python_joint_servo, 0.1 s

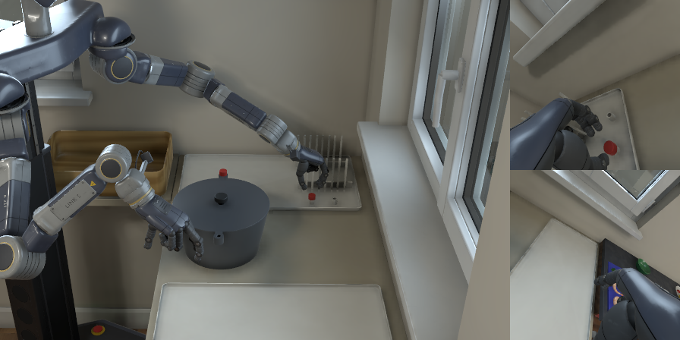R joints 45 49 -54 110 37 -96 20, 503 -197 256, 0 0 -100, 98 17 0, 96, tips 15 -13 123, 24 106 124, 6 106 125, -10 40 66, -21 39 60. L joints 62 64 -96 69 27 -57 74, 579 463 74, 5 4 -100, -71 -71 -7, 32, tips 15 -23 124, 24 -70 125, 6 -70 126, -10 -40 66, -21 -39 59. Torso joints 649. Base. Camera 1192 -1251 1206, -36 78 -51, 90 43 1
right.servo_j([0.790, 0.849, -0.938, 1.919, 0.637, -1.669, 0.347])
right.gripper.move(0.096)
right.move_thumb(0.015, -0.013, 0.123)
right.move_index(0.024, 0.106, 0.124)
right.move_middle(0.006, 0.106, 0.125)
right.move_ring(-0.010, 0.040, 0.066)
right.move_little(-0.021, 0.039, 0.060)
left.servo_j([1.077, 1.125, -1.683, 1.196, 0.479, -0.990, 1.283])
left.gripper.move(0.032)
left.move_thumb(0.015, -0.023, 0.124)
left.move_index(0.024, -0.070, 0.125)
left.move_middle(0.006, -0.070, 0.126)
left.move_ring(-0.010, -0.040, 0.066)
left.move_little(-0.021, -0.039, 0.059)
torso.move(0.649)
base.move(0.000, 0.000, 0.000)

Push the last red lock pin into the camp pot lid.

right.move_index(0.024, 0.106, 0.125)
left.servo_j([1.065, 1.106, -1.687, 1.170, 0.457, -0.972, 1.293])
left.move_thumb(0.015, -0.022, 0.124)
